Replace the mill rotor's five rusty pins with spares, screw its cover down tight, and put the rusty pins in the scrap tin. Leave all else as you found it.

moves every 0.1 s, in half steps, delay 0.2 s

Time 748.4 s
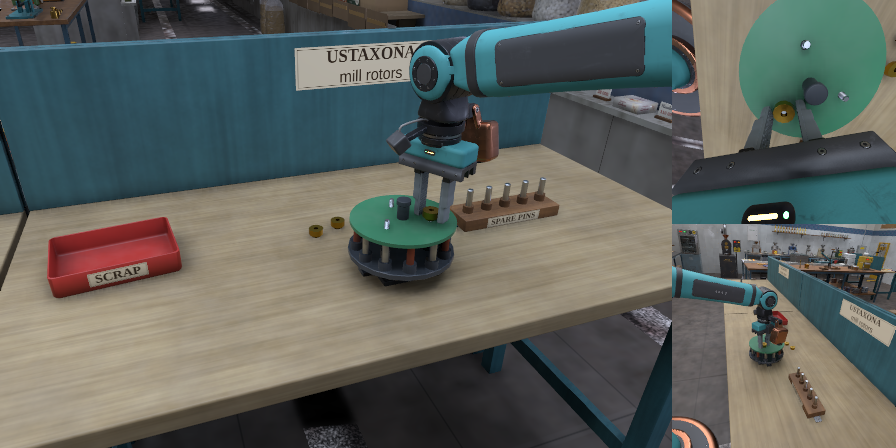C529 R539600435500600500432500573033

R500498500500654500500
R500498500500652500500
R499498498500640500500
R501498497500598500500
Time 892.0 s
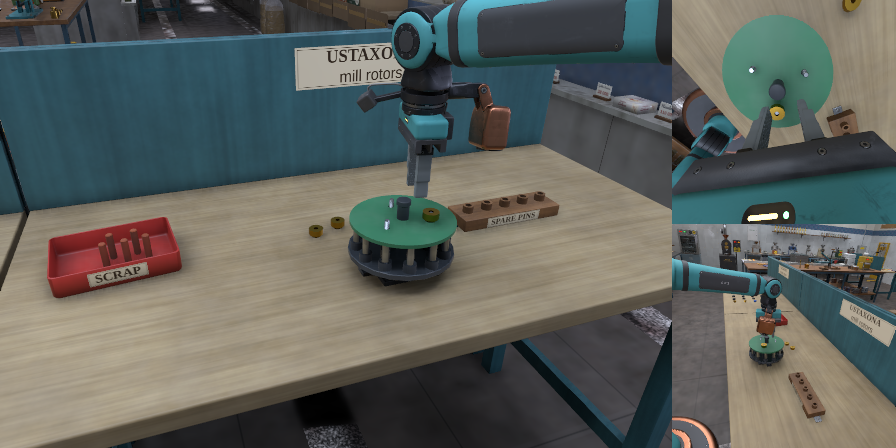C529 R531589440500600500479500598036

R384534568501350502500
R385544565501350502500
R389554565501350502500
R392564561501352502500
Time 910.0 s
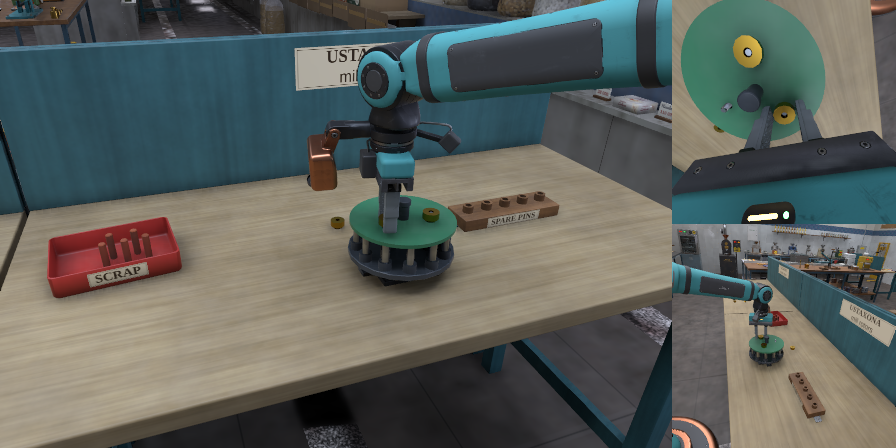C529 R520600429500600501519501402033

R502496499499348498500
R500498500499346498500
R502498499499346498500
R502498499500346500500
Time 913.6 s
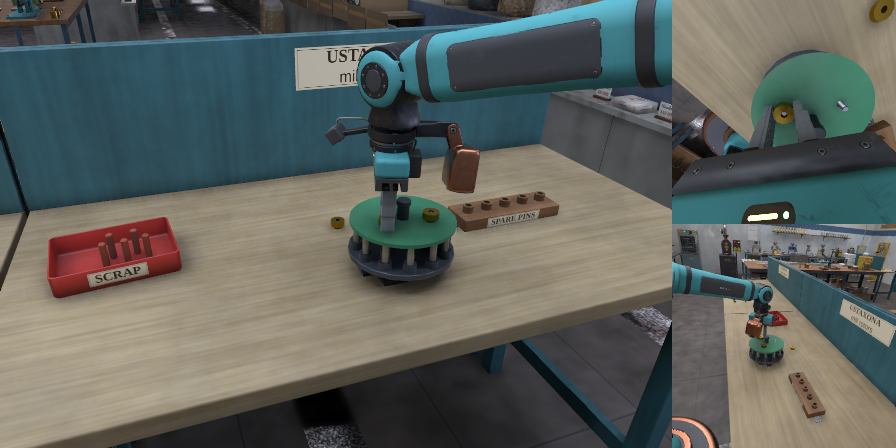C529 R520600429500600500514500599026

R504498500500412500500
R502498499500368500500
R502498499500352500500
R501498497500348500500
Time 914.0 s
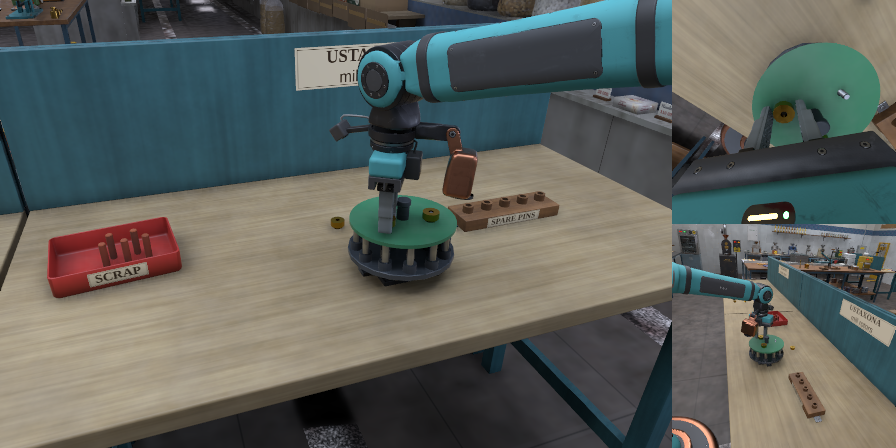C529 R520600429500600500516500599033

R501496497500346500500
R502496499500346500500
R502498499501346502500
R502498499501348502500
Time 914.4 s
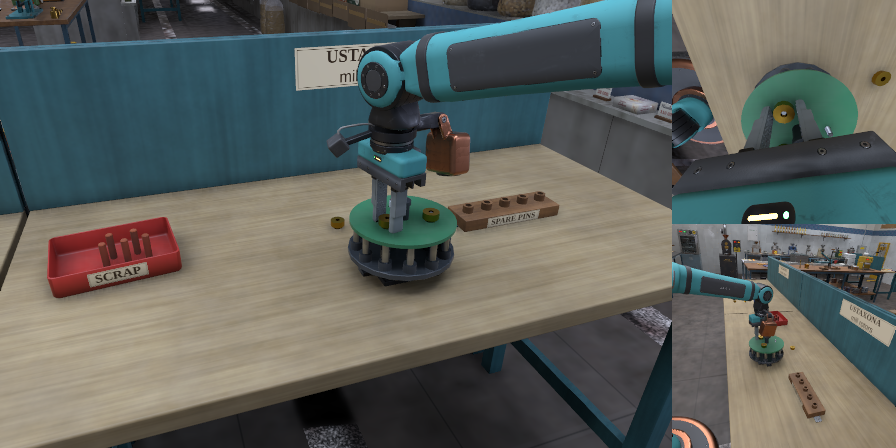C529 R520600429500600500440500580033

R501498497501348502500
R501498497502348499500
R502498499502346499500
R502498499500346500500
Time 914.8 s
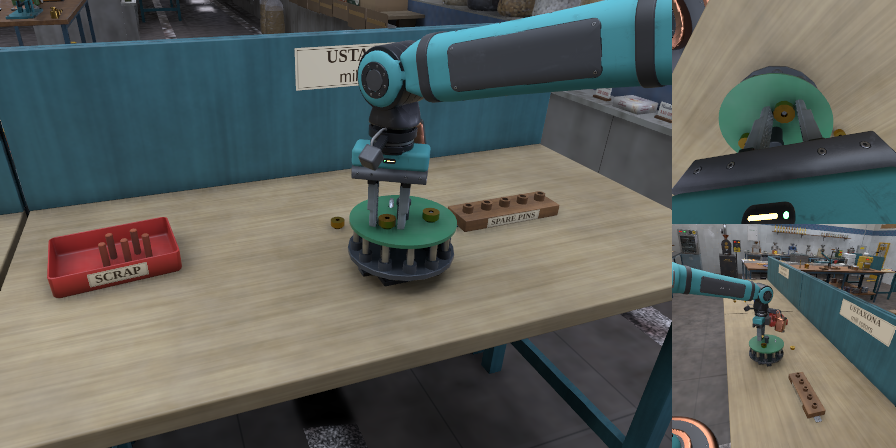C529 R520600429500600500401500511033

R502496499500346500500
R502496499500348500500
R500498500500348500500
R502498499500348500500
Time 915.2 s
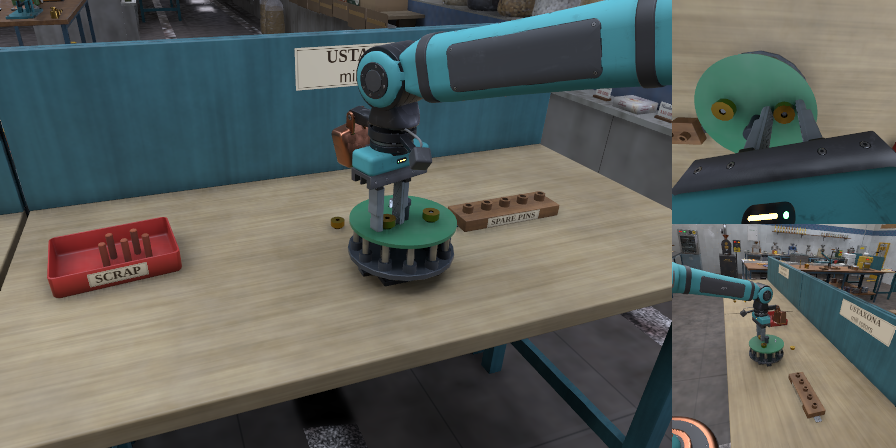C529 R520600429500600500424501435033

R501498497500346500500
R502498499498346501500
R502498499498346501500
R502498499500348500500
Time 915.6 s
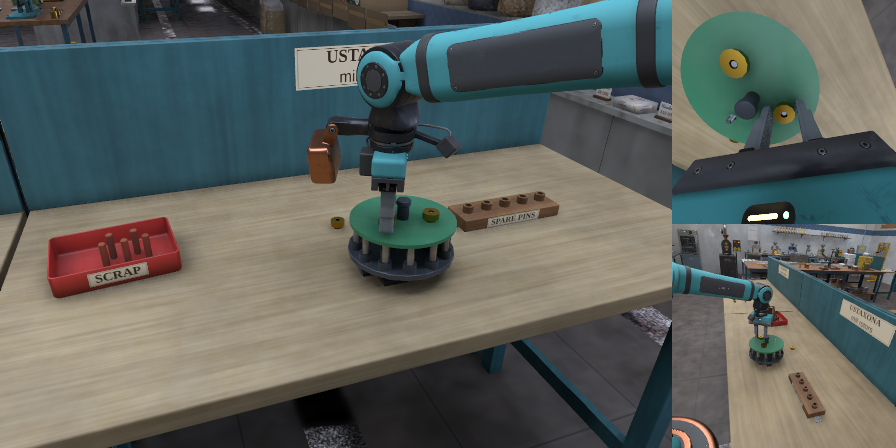C529 R520600429500600501495501400033

R500498500500348500500
R499496498500348500500
R499496498499346498500
R502498499499346498500
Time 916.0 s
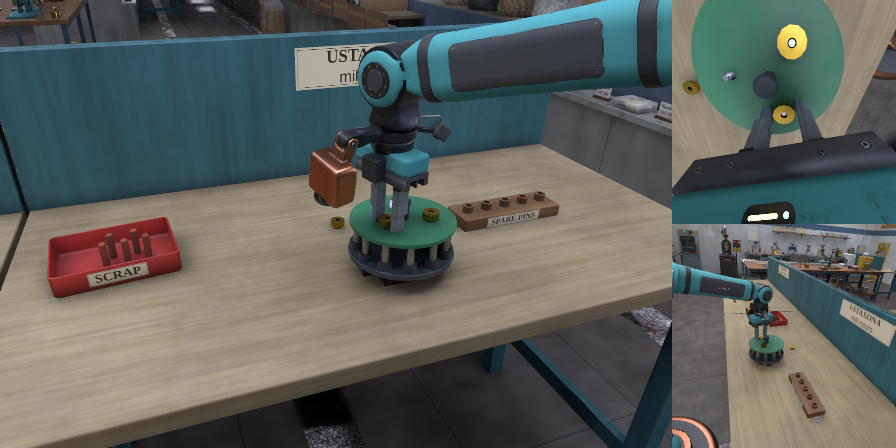C529 R520600429500600501569501428033

R502498499500346500500
R502498499500346500500
R502498499500360500500
R502498499500402500500
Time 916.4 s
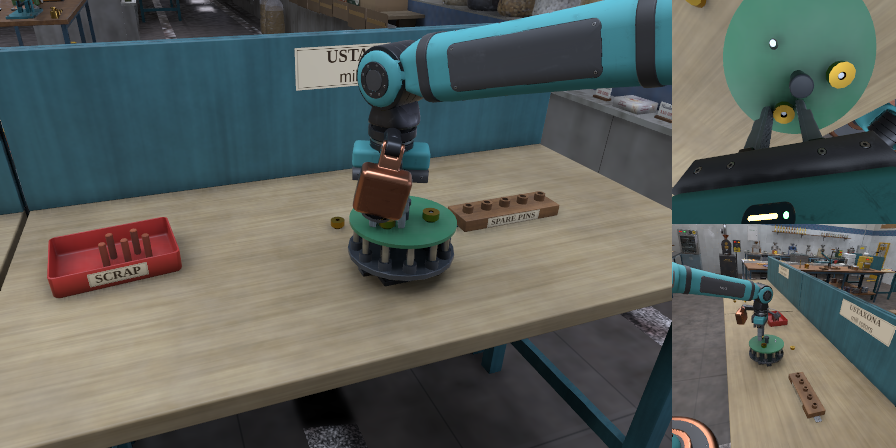C529 R520600429500600500600500501033

R502498499500446500500
hold
R500498500
hold
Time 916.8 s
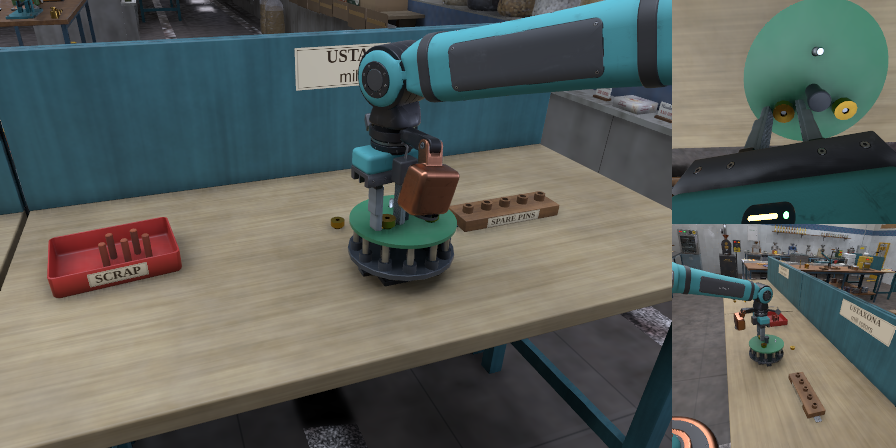C529 R520600429500600500587500549033

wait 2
R502498499500544500467
R502498499500590500500
R502498499500630500500
R502498499500646500500
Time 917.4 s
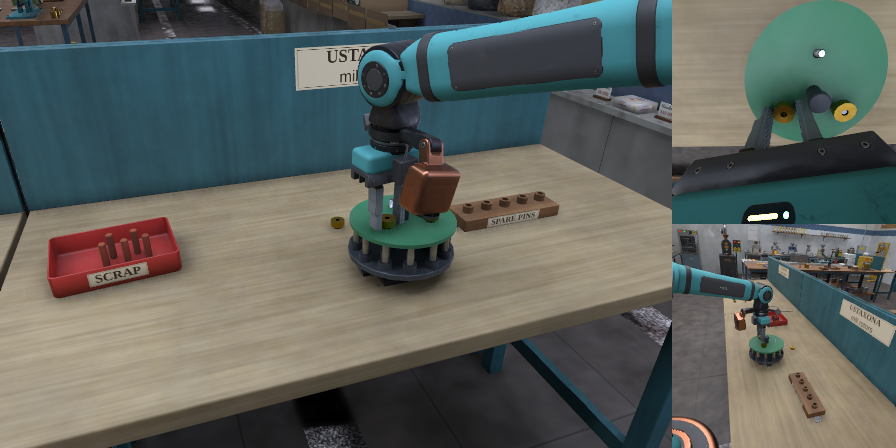C529 R520600429500600500587500549029

R502498499500652500500
R502498499500652500500
R502498499500654500500
R502498499500654500500
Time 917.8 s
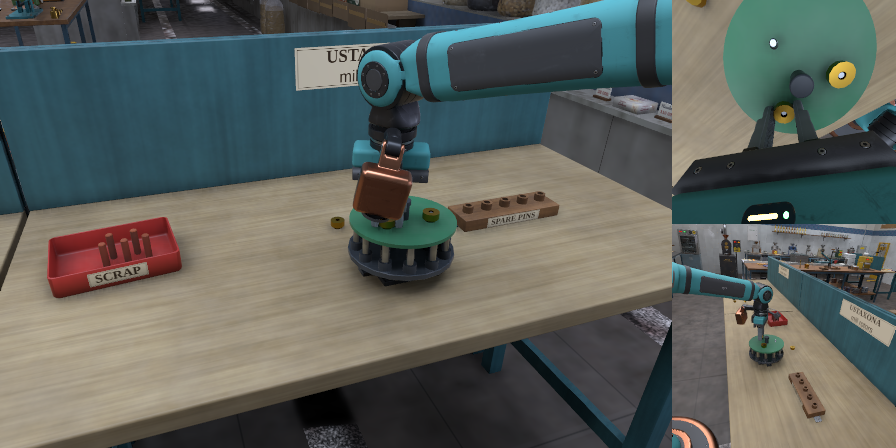C529 R520600429500600500598500481027

R502498499500654500500
R502498499500652500500
R502498499500652500500
R502498499500652500500
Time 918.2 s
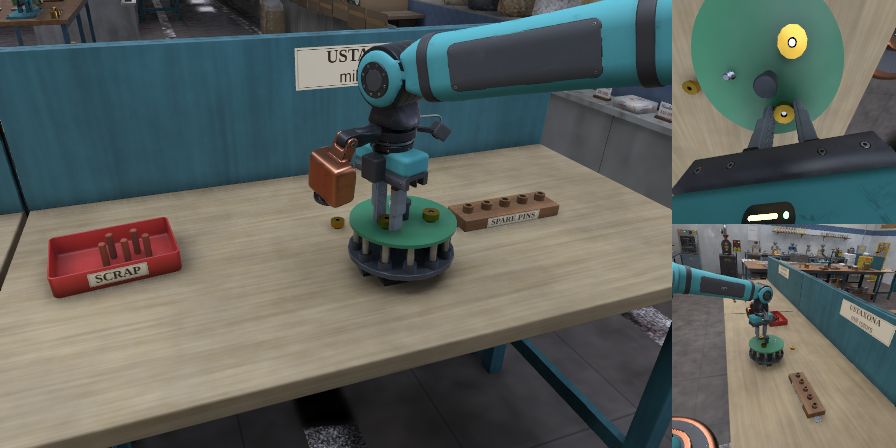C529 R520600429500600500553500415027

R502498499500654500500
R502498499501654502500
R502498499501654502500
R502498499501654502500
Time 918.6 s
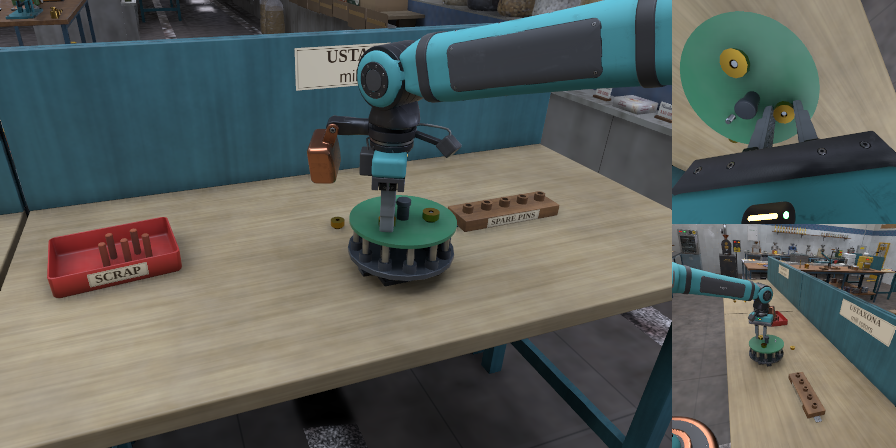C529 R520600429500600500475500403027

R502498499500654500500
R502498499500654500500
R502498499500652500500
R502498499500652500500
